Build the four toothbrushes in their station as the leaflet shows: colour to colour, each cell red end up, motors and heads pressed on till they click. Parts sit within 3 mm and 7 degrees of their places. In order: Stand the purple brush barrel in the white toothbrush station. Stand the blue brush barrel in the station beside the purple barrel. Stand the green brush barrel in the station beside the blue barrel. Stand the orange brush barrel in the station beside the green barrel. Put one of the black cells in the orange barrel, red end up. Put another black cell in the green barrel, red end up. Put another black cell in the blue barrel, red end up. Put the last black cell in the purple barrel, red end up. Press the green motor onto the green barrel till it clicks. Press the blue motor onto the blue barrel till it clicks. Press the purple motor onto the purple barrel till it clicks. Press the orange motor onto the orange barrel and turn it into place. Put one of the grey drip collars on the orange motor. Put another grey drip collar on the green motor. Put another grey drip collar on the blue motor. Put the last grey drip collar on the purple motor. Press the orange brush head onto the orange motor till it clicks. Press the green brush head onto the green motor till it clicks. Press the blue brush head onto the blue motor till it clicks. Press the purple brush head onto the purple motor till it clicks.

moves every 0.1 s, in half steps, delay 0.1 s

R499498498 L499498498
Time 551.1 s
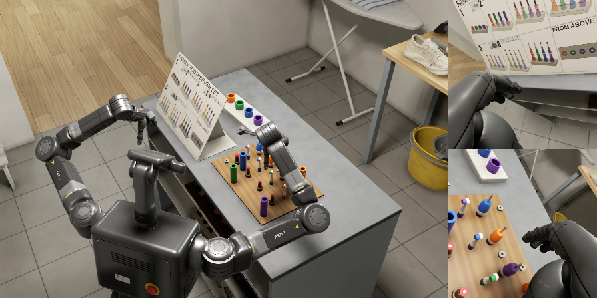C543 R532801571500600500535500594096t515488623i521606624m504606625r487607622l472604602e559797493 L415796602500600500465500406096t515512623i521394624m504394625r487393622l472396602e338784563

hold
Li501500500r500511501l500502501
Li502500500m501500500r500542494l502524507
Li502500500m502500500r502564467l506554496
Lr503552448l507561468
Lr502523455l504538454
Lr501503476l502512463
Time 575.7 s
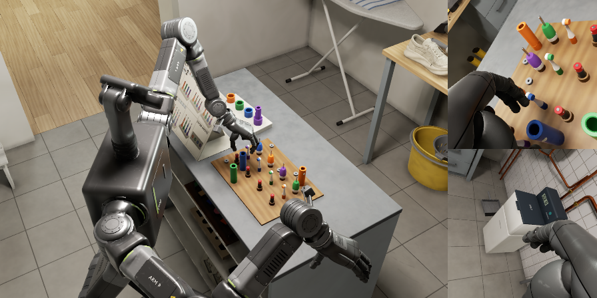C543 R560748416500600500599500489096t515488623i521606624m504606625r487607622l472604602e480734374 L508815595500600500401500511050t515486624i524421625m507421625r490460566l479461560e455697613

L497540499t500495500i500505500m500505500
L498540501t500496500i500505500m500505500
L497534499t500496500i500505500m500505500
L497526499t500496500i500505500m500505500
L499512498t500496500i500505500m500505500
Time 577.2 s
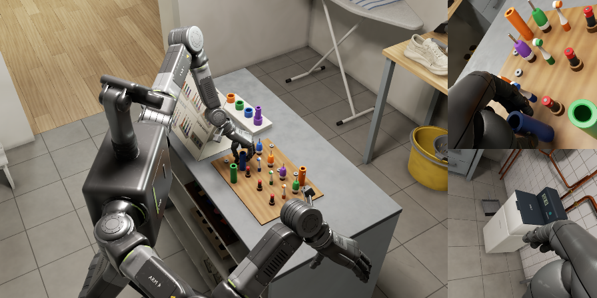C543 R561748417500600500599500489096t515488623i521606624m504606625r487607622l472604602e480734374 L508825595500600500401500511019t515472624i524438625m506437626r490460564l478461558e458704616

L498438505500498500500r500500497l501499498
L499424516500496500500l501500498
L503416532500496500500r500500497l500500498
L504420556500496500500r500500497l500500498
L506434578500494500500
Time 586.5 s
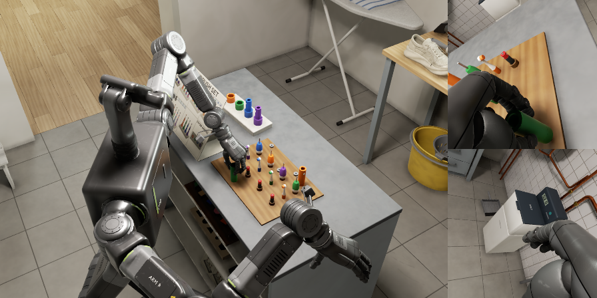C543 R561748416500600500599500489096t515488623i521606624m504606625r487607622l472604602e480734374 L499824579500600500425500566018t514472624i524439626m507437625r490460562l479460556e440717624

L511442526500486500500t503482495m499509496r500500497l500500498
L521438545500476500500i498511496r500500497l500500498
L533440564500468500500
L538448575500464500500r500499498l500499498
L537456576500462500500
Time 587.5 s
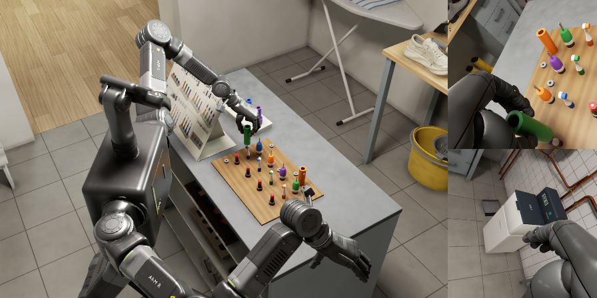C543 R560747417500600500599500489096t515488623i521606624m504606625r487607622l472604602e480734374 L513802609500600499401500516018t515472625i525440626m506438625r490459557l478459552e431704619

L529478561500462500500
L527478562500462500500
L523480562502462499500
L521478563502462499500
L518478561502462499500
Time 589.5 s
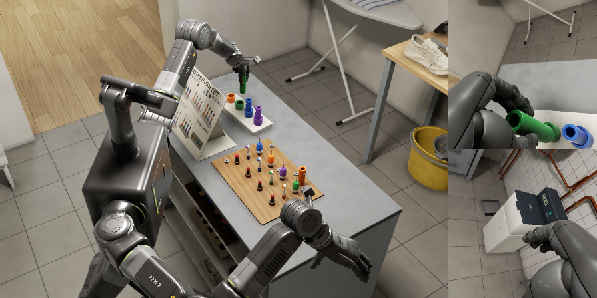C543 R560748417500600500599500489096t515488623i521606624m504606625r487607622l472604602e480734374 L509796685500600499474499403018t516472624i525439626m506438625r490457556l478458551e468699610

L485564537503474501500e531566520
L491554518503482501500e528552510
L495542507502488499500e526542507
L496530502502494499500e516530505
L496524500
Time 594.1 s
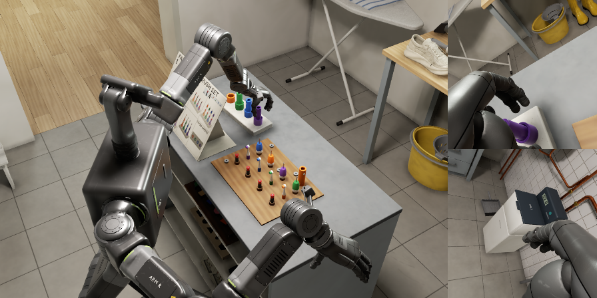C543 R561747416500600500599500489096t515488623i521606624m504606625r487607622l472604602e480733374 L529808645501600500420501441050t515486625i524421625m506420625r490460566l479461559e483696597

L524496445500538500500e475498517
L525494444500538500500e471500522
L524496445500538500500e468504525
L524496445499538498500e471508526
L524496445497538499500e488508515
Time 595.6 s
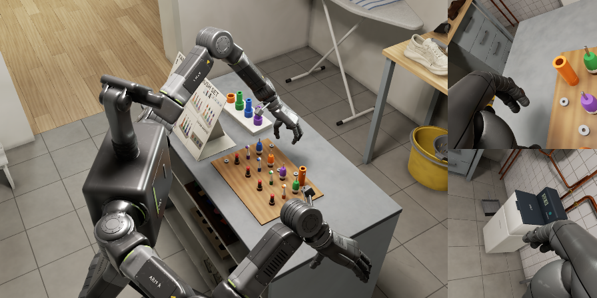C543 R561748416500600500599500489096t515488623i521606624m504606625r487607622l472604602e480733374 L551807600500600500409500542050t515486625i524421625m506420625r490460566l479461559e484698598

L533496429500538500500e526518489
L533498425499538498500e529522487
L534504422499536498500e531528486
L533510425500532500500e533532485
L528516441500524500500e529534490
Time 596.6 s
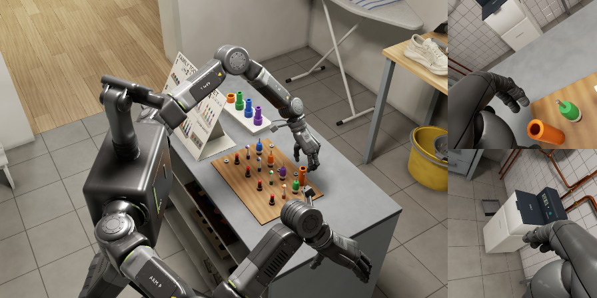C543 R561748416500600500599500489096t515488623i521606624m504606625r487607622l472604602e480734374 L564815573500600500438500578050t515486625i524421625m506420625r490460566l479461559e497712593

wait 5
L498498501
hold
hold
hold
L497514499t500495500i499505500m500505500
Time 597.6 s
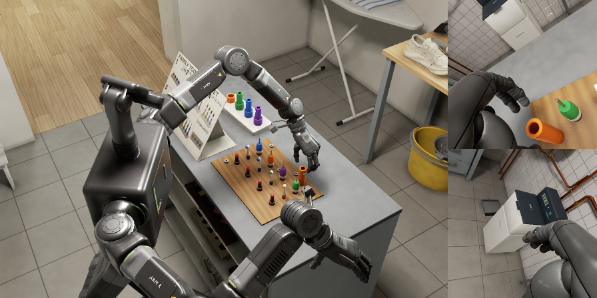C543 R561748416500600500599500489096t515488623i521606624m504606625r487607622l472604602e480734374 L564815573500600500437500578050t515486625i524421625m506420625r490460566l479461559e497712593

L496530497
L497540499t500495500i500505500m500505500
L497538499t500495500i500505500m500505500
L496526497t500495500i500504500m500505500e519516484
L497510499t500495500i500504500m500505500e522498468
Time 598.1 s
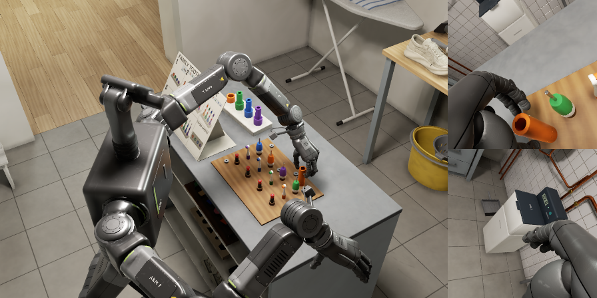C543 R561748417500600500599500489096t515488623i521606624m504606625r487607622l472604602e480733374 L564825573500600500437500578035t515479625i524428625m506428625r490460566l479461559e500718592

L499500498t500495500i500504500m500505500e518494473
Lt500495500i500504500m500505500
Lt500495500i500504500m500505500
Lt500494500i500504500m500505500
Lt500494500i500504500m500505500
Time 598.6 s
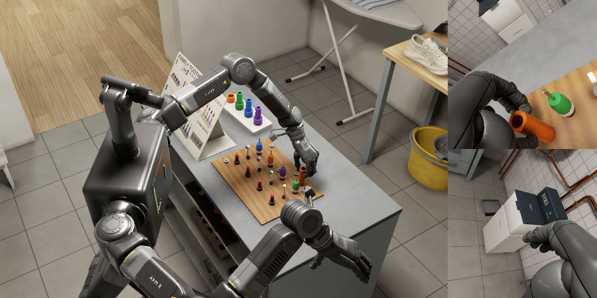C543 R561748416500600500599500489096t515488623i521606624m504606625r487607622l472604602e480733374 L564825573500600500437500578022t515472625i524434625m506435626r490460566l479461559e502717589

L498496501t500500499i500504500m500501499
L498484501t500496499i500501500m500502499e494494505
L494470505500498500500t501489497i499502499m500505498r500500499l500500499e483484515
L485464523500492500500t501482495i499505498m500507497r500500497l500500497e467478533
L473464548500484500500t502480494i499508497m500509496l501500497e458476542
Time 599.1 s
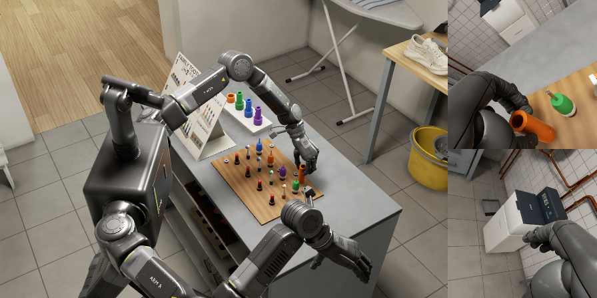C543 R561748416500600500599500489096t515488623i521606624m504606625r487607622l472604602e480734374 L563821574500600500437500577020t515471625i524435625m506436626r490460565l479461559e500716591

L464466570500476500500t501482494m500510496r500500497
L457470583500468500500r500500497l501499498
L455472584500464500500l500500498
L456474581500462500500r500500497l500500498
L460474575501462502500r500500497l500500498
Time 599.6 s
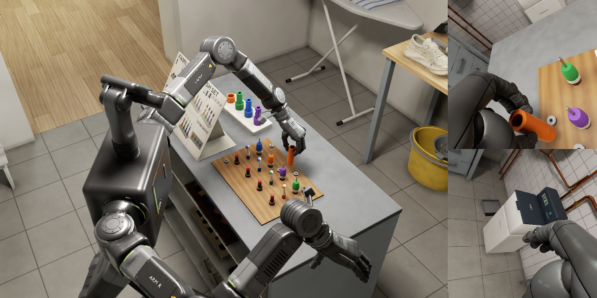C543 R561748417500600500599500489096t515488623i521606624m504606625r487607622l472604602e480734374 L554814594501600500419501558018t515470624i524436625m507436625r490460561l479460555e486708603

L460476572501462502500
L462476567500462500500r500499498l500499498
L465478563500462500500
L470480556501462502500
L475484544501464502500r500499499l500499499
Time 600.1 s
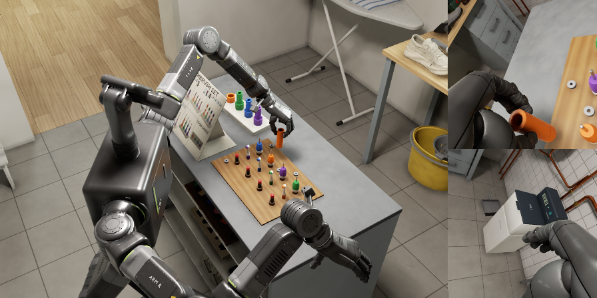C543 R561748417500600500599500489096t515488623i521606624m504606625r487607622l472604602e480734374 L543808614500600499403500523018t515470624i524436625m507436625r490459558l479460552e471701609

L485488523503478501500
L492494506500492500500
Lr499499499l500499499
L499496498
hold
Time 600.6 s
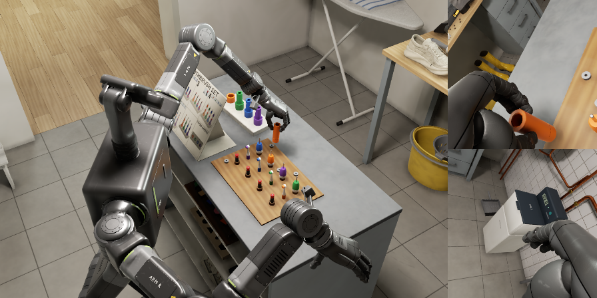C543 R561748416500600500599500489096t515488623i521606624m504606625r487607622l472604602e480734374 L542807617500600499401500512018t515470624i524436625m507436625r490458557l478458551e469700610

hold
L498496496
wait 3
L492490511501492497500
L484482526502484495500
L476474541502476490500
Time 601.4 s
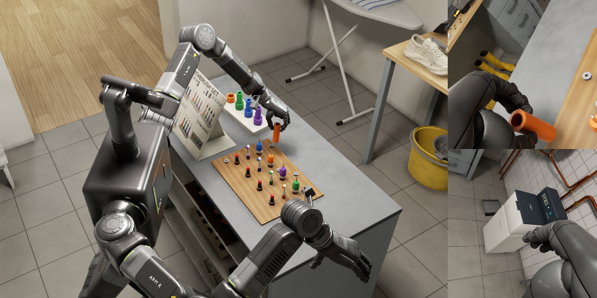C543 R561748416500600500599500489096t515488623i521606624m504606625r487607622l472604602e480734374 L542806618501600500401501511018t515470624i524436625m507436625r490458556l478458551e468700610

L470470551501472488500
L467470558501468488500
L467470558502468490500
L467472558503468492500
L465472558504468491500
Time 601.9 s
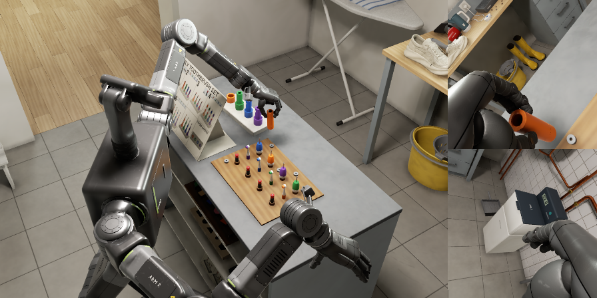C543 R560747417500600500599500489096t515488623i521606624m504606625r487607622l472604602e480734374 L535799632510599502402510485018t515470624i524436625m507436625r490458556l478458551e452700615

L462474558504468491500
L462476558504468491500
L461476560505466493500
L461476560505466493500
L463478559505468493500
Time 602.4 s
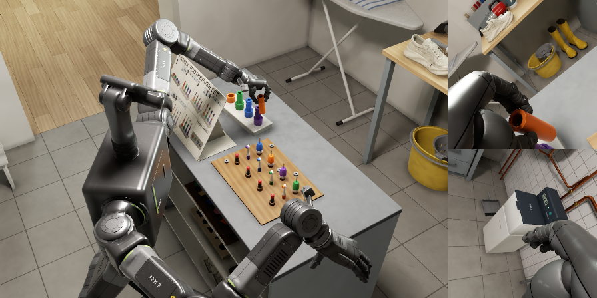C543 R560748417500600500599500489096t515488623i521606624m504606625r487607622l472604602e480734374 L525793650517598510413519454018t515470624i524436625m507436625r490458556l478458551e434703619

L462480558505468493500
L460484559505466493500
L460486559505466493500
L462490558504466494500
L463492559504466494500
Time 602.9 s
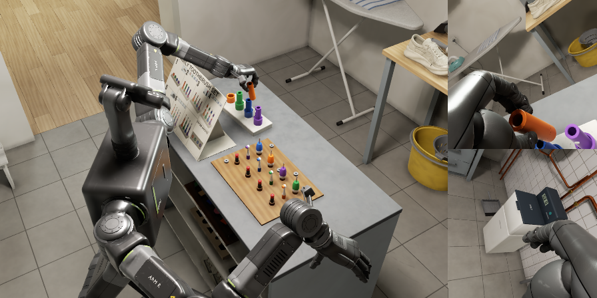C543 R560748416500600500599500489096t515488623i521606624m504606625r487607622l472604602e480734374 L515789667519596519432527431018t515470624i524436625m507436625r490458556l478458551e426707620

L464496557503466496500
L466498556503466496500
L466502556500466496500
L468508552498468496500
L468514552496466497500
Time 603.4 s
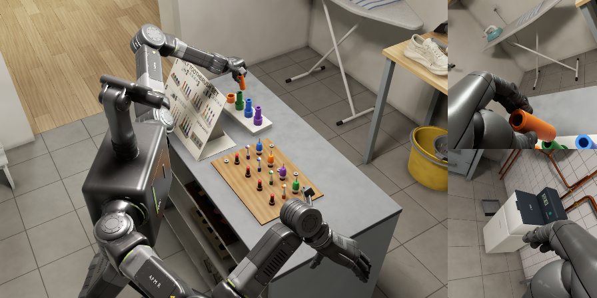C543 R560748417500600500599500489096t515488623i521606624m504606625r487607622l472604602e480734374 L506789681517595525455530416018t515470624i524436625m507436625r490458556l478458551e425709621

L472518550495466498500e529514508
L479522547491468500500
L481524546489468501500
L486528539487470502500
L489532535486470503500
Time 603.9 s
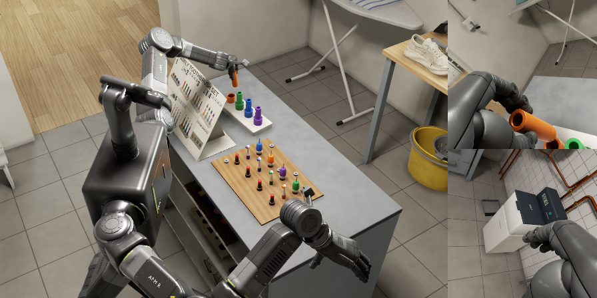C543 R560748416500600500599500489096t515488623i521606624m504606625r487607622l472604602e480734374 L498796696510597522486523404018t515470624i524436625m507436625r490458556l478458551e434716624

L492534533484472504500
L495536530481474503500
L498534523482476505500
L502530517482480505500
L501522511487486505500
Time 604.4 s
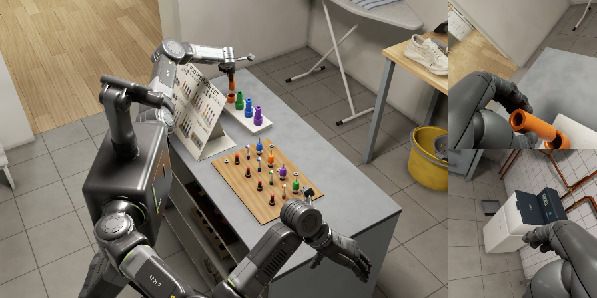C543 R560747417500600500599500489096t515488623i521606624m504606625r487607622l472604602e480734374 L497806704503600507509506401018t515470624i524436625m507436625r490458556l478458551e443731626

L499514507491490505500
hold
L499500498
hold
hold
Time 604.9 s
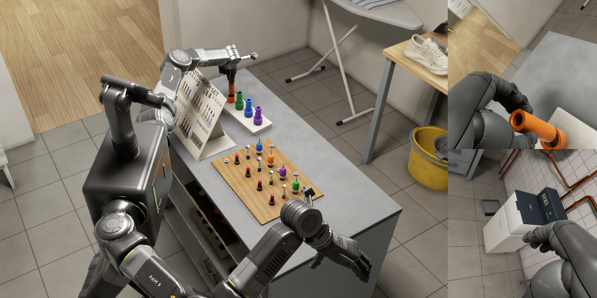C543 R561748417500600500599500489096t515488623i521606624m504606625r487607622l472604602e480734374 L497809705500600501515501401018t515470624i524436625m507436625r490458556l478458551e447737626

hold
hold
hold
L501496497
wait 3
L494502492503500501500
L488506486
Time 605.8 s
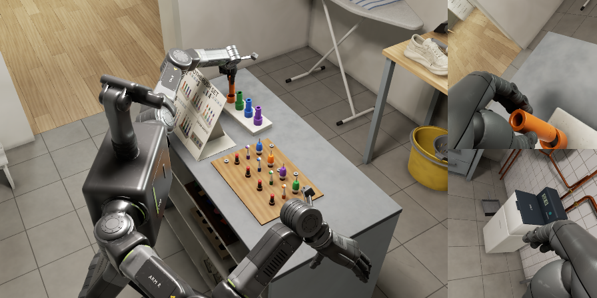C543 R560748416500600500599500489096t515488623i521606624m504606625r487607622l472604602e480734374 L497809705500600501515501401018t515470624i524436625m507436625r490458556l478458551e447737626

L489502488503500501500
hold
hold
hold
L500502500
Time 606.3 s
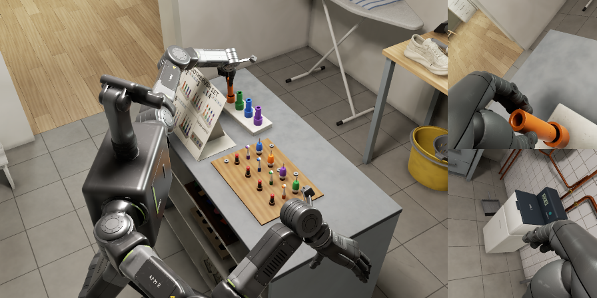C543 R560748416500600500599500489096t515488623i521606624m504606625r487607622l472604602e480734374 L496810703499600503515503401018t515470624i524436625m507436625r490458556l478458551e445734626

L500508500
L500516500
L499520498
L499524498
L499526498
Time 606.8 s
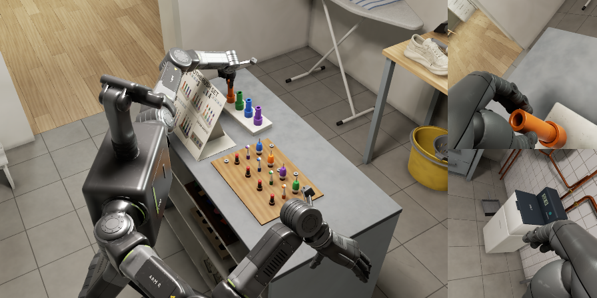C543 R560748417500600500599500489096t515488623i521606624m504606625r487607622l472604602e480734374 L496814704499600502515502401018t515470624i524436625m507436625r490458556l478458551e446737626

L498524496
L497518499t501483495r500499499
L497512499
L499510498
hold
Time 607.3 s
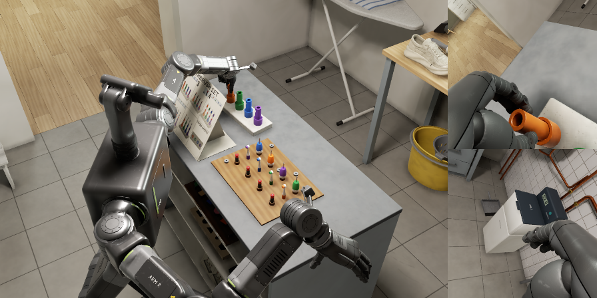C543 R560748416500600500599500489096t515488623i521606624m504606625r487607622l472604602e480734374 L496820704499600502515503401018t515470624i524436625m507437625r490457556l478458551e448740626

hold
hold
Lt501487497i499506499m499507498
L499502498t500496499i500502499m500502499
L499500498t500501500i500499500m500499500
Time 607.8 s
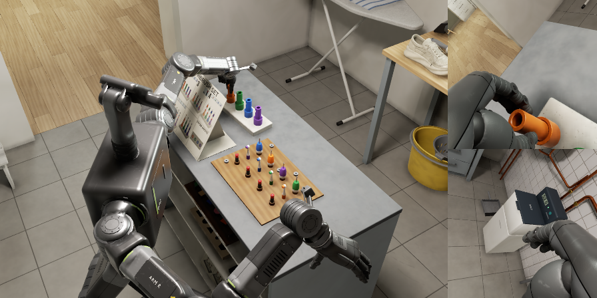C543 R560748416500600500599500489096t515488623i521606624m504606625r487607622l472604602e480734374 L496820704500600503515503401019t515470625i524436625m506437625r490457556l478458550e448741626

Lt500501500i500498500m501498500
L499496498t500501500i500498500m500498500
L498488496t500502500i500497500m500497500
L498470496t500506500i500494500m500494500r500501501l500501501
L500454496r500501502l501503503
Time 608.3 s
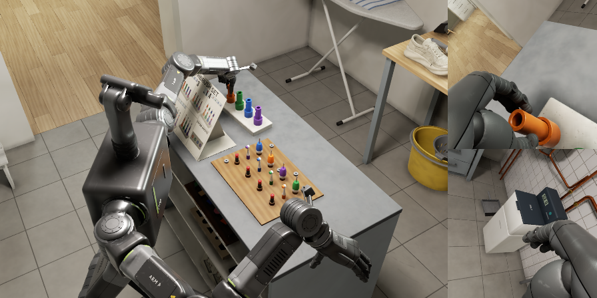C543 R561748417500600500599500489096t515488623i521606624m504606625r487607622l472604602e480734374 L496820704499600502515503401024t515473625i524433625m506434625r490457556l478458550e448740626

L503438489t500503500i500497501r500500505l500501504
L510434475r500501504l501502504
L525448447r500501507l501501505
L540470421500502500500l500500503
L548492406r500501505l500500503
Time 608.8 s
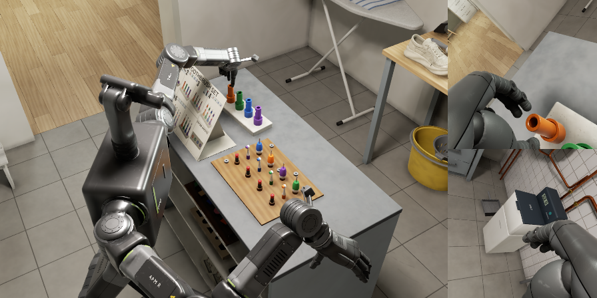C543 R560747416500600500599500489096t515488623i521606624m504606625r487607622l472604602e480734374 L500806696499600503515503401034t515478625i524429626m507429625r490459563l479461557e443729626

L548504401r500500502
L544510401497502499500r500500501
L540512399497504499500l501500501
L530512397
L522512394497504499500
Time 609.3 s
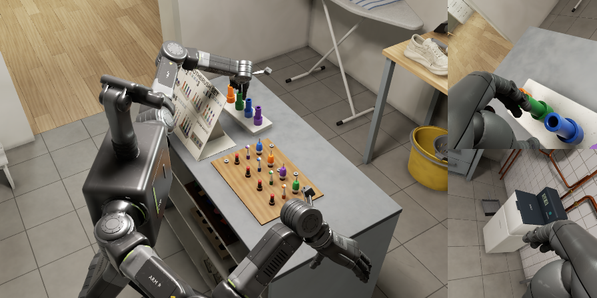C543 R561748416500600500599500489096t515488623i521606624m504606625r487607622l472604602e480734374 L511807673500600503513503401034t515478625i524429626m507429625r490460566l478461559e443729626

L514512392
L508512393498504501500
L497512394
L488512394498502501500
L479512394497502499500
